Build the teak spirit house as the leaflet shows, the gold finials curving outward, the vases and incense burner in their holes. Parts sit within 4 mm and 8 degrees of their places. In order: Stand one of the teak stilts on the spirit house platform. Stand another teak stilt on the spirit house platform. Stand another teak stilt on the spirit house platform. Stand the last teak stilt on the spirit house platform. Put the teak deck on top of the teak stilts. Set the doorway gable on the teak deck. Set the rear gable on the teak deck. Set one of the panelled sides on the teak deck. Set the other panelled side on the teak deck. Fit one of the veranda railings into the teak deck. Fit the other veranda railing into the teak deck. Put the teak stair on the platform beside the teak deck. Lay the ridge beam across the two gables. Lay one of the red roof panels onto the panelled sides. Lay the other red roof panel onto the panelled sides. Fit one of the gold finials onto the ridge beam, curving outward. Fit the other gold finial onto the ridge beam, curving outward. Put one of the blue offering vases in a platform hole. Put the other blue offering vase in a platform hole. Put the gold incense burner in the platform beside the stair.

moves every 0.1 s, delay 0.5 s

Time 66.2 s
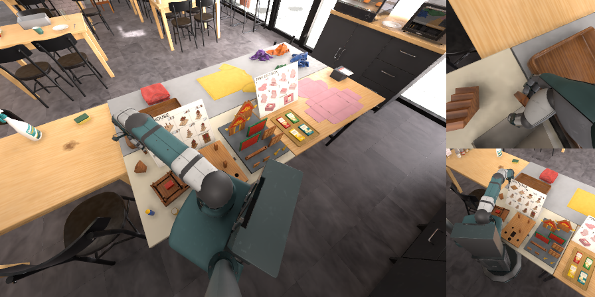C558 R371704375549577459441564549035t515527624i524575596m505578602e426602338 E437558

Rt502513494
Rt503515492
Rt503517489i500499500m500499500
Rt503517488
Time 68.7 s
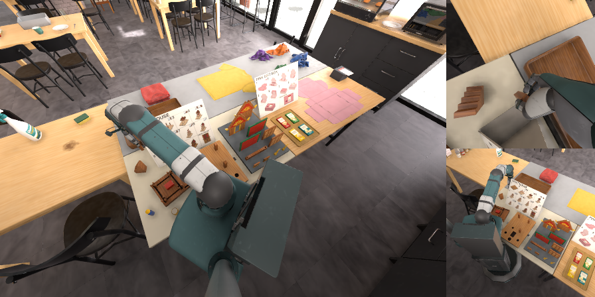C558 R371687374549578460440563549010t519555617i524578595m504580602e428589335 E437558

R527488460500502500500
R529490464500502500500
R532492471500503499500
R538495480499507499500
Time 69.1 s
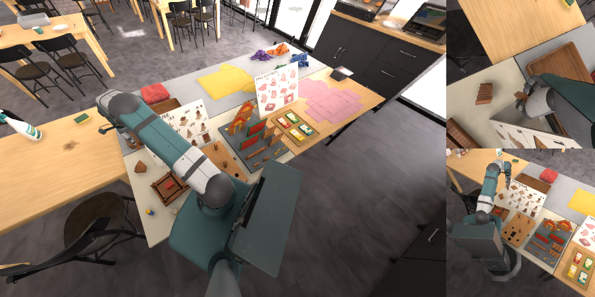C558 R376677365548578460440563550009t519555617i524578595m504580602e432572329 E437558

R545498487500510499500
R549500491500511499500
R550500492500512499500
R549500492500512499500
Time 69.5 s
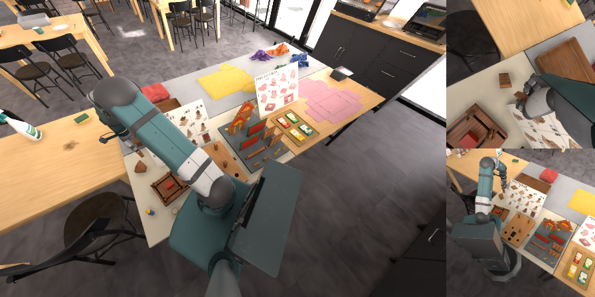C557 R389673349547578459442562552010t519555617i524578595m504580602e440556321 E437558

R548500492500512500500
R543500493500512500500
R536500494499511499500
R524500495499508499500
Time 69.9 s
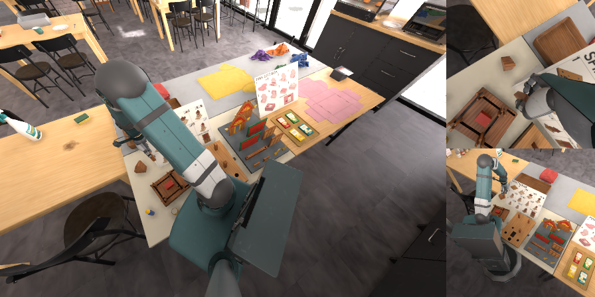C558 R409672344539578452452562561010t519555617i524578595m504580602e451546318 E437558

R514500497500504500500
R506500498
hold
hold
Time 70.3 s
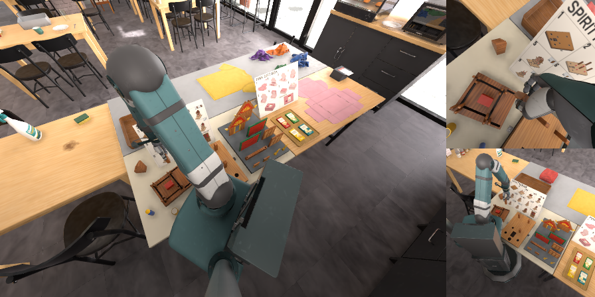C558 R428672341530578445464562569010t519555617i524578595m504580602e461540317 E437558

R500500501
hold
B499500503
B496500511
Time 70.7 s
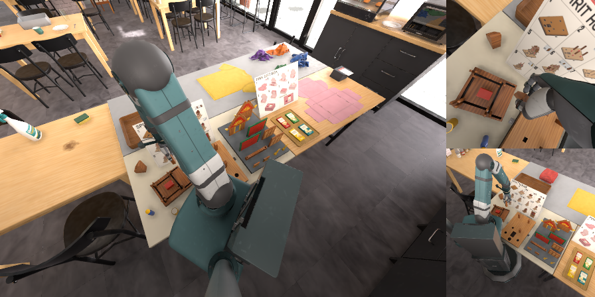C558 R432672340528578444466562571010t519555617i524578595m504580602e463539316 E437558

B493500523
R500499499 B489500534
B485499545
R500500499 B481499555
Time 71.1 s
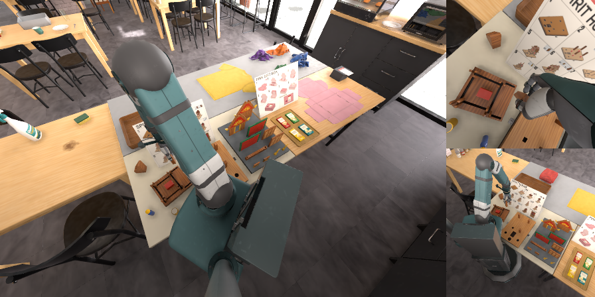C558 R432672340528578444466562570010t519555617i524578595m504580602e464539316 E437558

B479499562
B477499568
B476498573
B475498577
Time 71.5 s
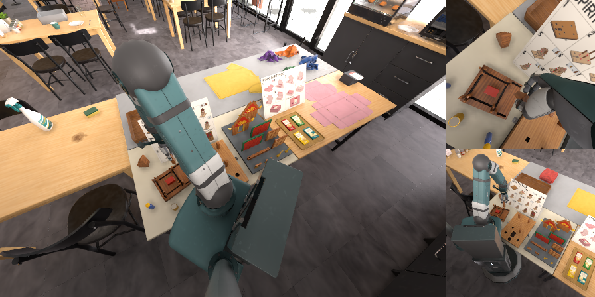C558 R432672340528578444466563570010t519555617i524578595m504580602e464539316 E437558

R500499499 B474498576
B474498575
B475498572
B477498567
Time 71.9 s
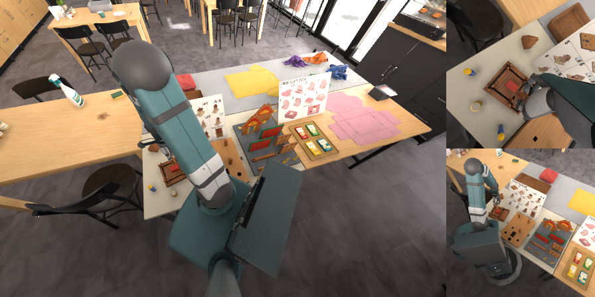C558 R432673340528578444466563570010t519555617i524578595m504580602e464539316 E437558

B480499560
B483499552
B485499544
R500500501 B489499534
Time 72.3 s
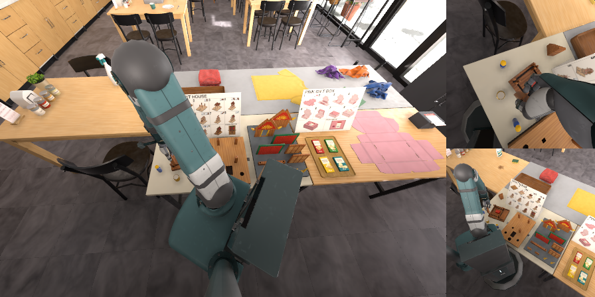C557 R431672340528578444466562570010t519555617i524578595m504580602e463539318 E437558

R501500501 B493499522
B496500510
R500501502500501500500 B493500502
B482500500
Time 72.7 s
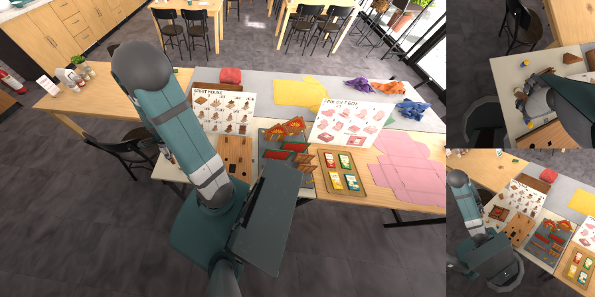C557 R431672340528578444466562570010t519555617i524578595m504580602e463539317 E437558

R501499499500500500500 B467500499
B454500498
B446500498
B443500498
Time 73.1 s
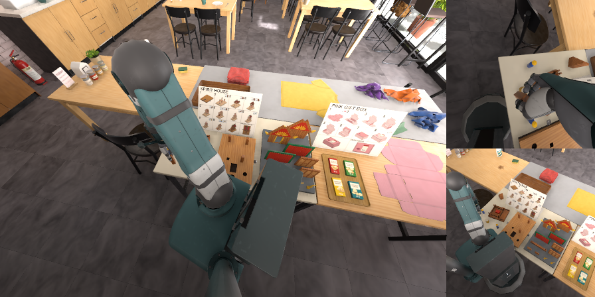C558 R432673340528578444467563571010t519555617i524578595m504580602e464539316 E437558

B445500498
B451500499
B460500500
B474500500
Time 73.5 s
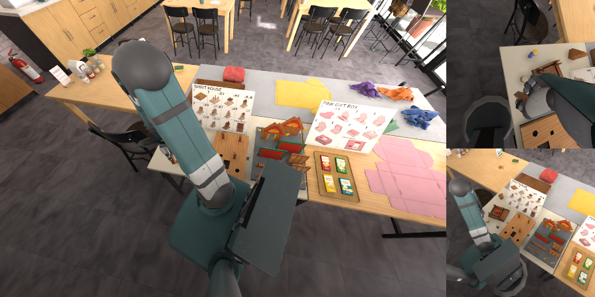C558 R432672340528578444467563570010t519555617i524578595m504580602e463539316 E437558

R499501501 B489500499
B499500495
B501500486
B500500474
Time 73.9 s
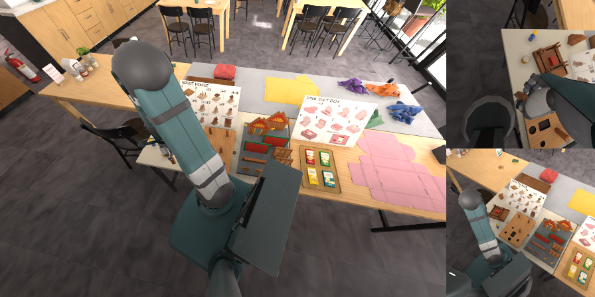C557 R431672340528578444466562571010t519555617i524578595m504580602e461539317 E437558

R502499500 B500500463
B500500453
B500500445
B500500437
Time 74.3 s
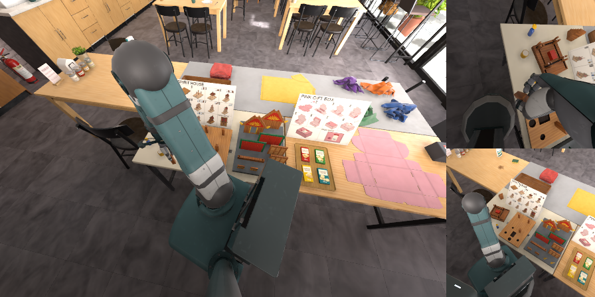C558 R432673340528578444467563570010t519555617i524578595m504580602e464539316 E437558

B500500431
R500500501 B500500426
R500500501 B500500423
B500500422
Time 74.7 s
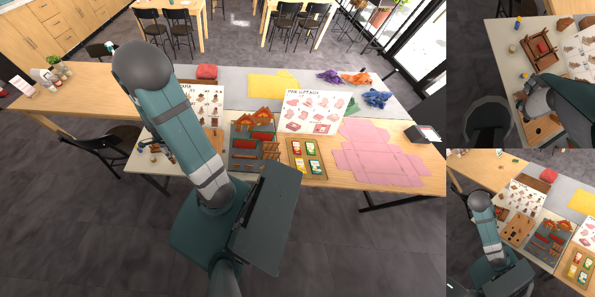C558 R432672340528578444467563570010t519555617i524578595m504580602e464539316 E437558

B500500423
B500500425
B500500428
B500500434
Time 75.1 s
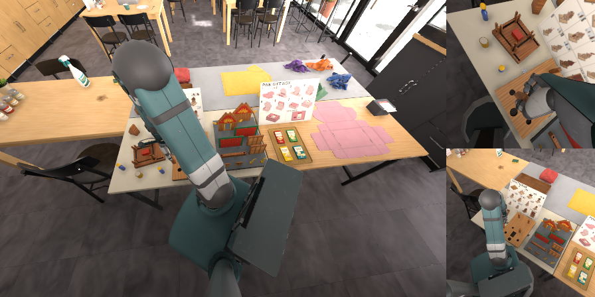C558 R432672340528578444467563570010t519555617i524578595m504580602e464539316 E437558

B500500441
B500500449
B500500458
R500500499 B500500469
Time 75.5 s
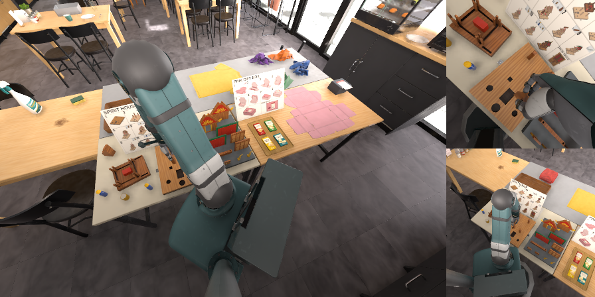C558 R432672340528578444467563570010t519555617i524578595m504580602e464539316 E437558

B500500480
B500500491
R499500499
hold
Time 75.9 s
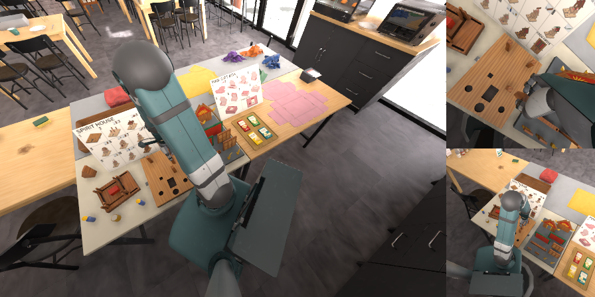C558 R432672340528578444467563570010t519555617i524578595m504580602e464539316 E437558

hold
hold
hold
E513500
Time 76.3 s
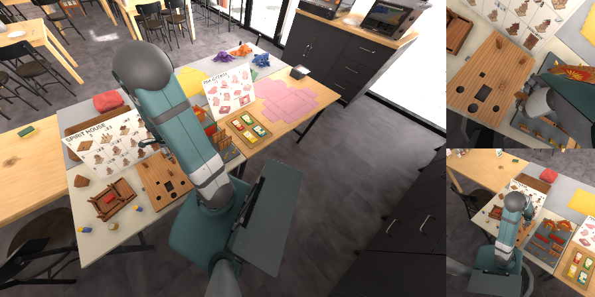C558 R432672340528578444467563571010t519555617i524578595m504580602e464539316 E437558

E540500
E575500
E605500
E622500
E622500
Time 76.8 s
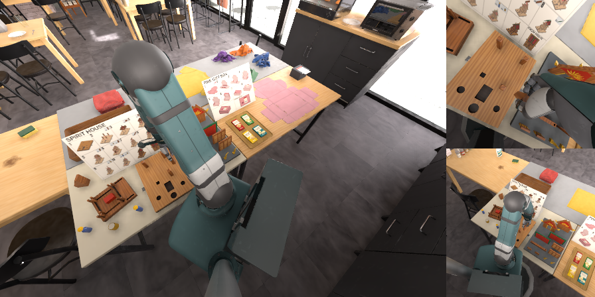C558 R433672341527578444467563571010t519555617i524578595m504580602e464539317 E438558

E605500
E574500
hold
hold
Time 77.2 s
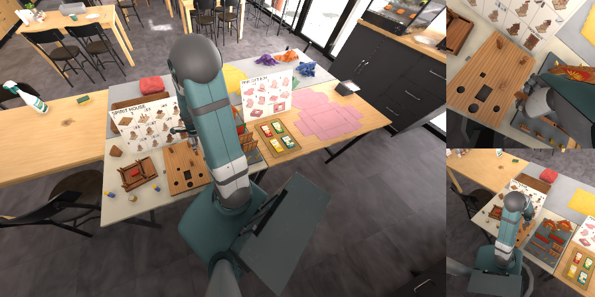C558 R479672358504578438497563578010t519555617i524578595m504580602e498539324 E460558

hold
hold
hold
hold
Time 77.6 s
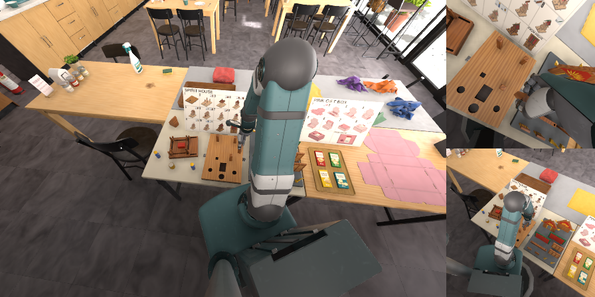C558 R527672357480578441526563574010t519555617i524578595m504580602e533539318 E482558

hold
R496498500500499500500
R490496501500497500500
R480500503500493500500
R471506504501490500500
R462512505501488500500
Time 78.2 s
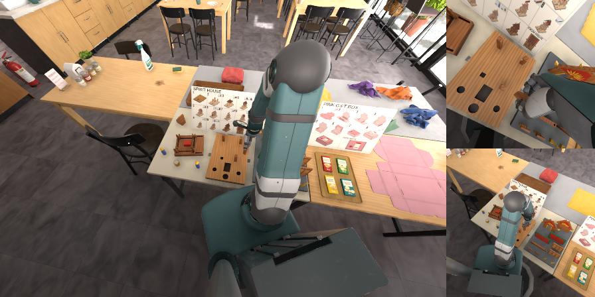C558 R528672357480578441527563573010t519555617i524578595m504580602e533539317 E483558

R457516506501487500500
R456521506501487500500
R459525506501488500500
R468529505501491500500
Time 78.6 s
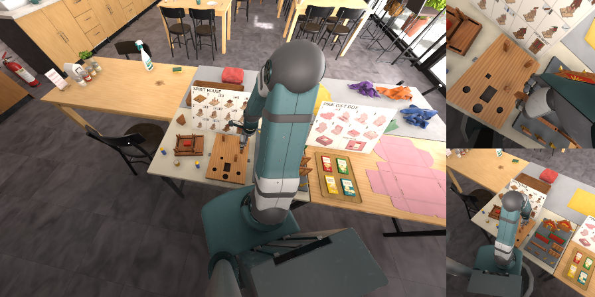C558 R520673358485578440520562576010t519555617i524578595m504580602e529540318 E483558

R478530503501494500500
R488524501501497500500
R496517501
R500510500
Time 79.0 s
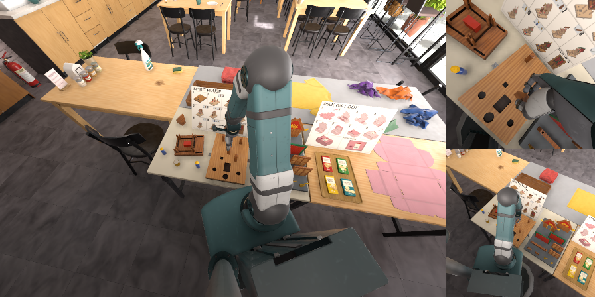C558 R502682360497579438504562579010t519555617i524578595m504580602e518546326 E483558

R500505500
R500502500
hold
hold
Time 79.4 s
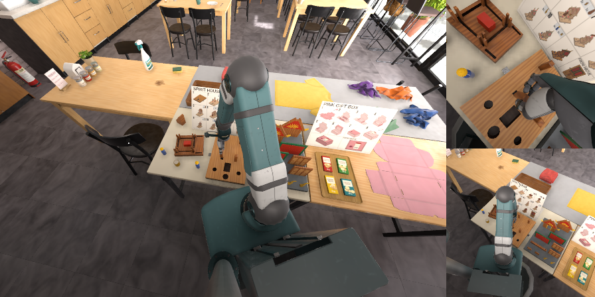C558 R496692361501579439500561579010t519555617i524578595m504580602e512554333 E483558

hold
R500500500
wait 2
R501505500
R501510500
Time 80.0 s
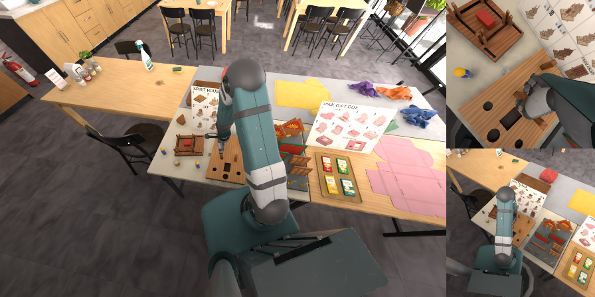C558 R496694361501579439500561579010t519555617i524578595m504580602e512555334 E483558

R501512500
R501511500
R500510500
R500509500
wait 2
